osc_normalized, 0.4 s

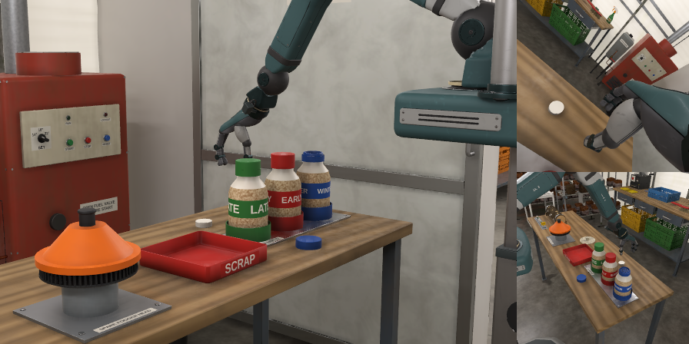R 675 29 155, -1 0 -100, 100 3 -1, 66, tips 15 6 124, 21 87 125, 4 87 125. Camera -489 1267 430, 65 -74 -17, -75 -66 0

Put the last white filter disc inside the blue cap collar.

[0.136, 0.357, -0.386, -0.002, 0.003, 0.137, -0.37, 0.000, 0.000, 0.000, 0.000, 0.000, 0.000, 0.000, 0.000, 0.000]
